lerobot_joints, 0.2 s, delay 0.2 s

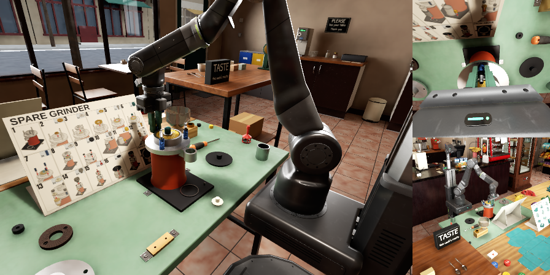R joints -25 34 84 0 62 25, 537 154 195, 0 0 -100, 1 -100 0, 15. Torso joints 408. Base. Camera -53 606 515, 56 -71 -43, -77 -64 5
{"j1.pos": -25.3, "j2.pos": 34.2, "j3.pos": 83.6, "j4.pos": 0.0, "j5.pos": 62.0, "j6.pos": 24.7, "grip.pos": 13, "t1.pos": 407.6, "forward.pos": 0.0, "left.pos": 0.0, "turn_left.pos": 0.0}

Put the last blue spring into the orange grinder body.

{"j1.pos": -25.3, "j2.pos": 34.3, "j3.pos": 83.7, "j4.pos": 0.0, "j5.pos": 61.8, "j6.pos": 24.7, "grip.pos": 50, "t1.pos": 407.3, "forward.pos": -0.2, "left.pos": -0.1, "turn_left.pos": 0.0}
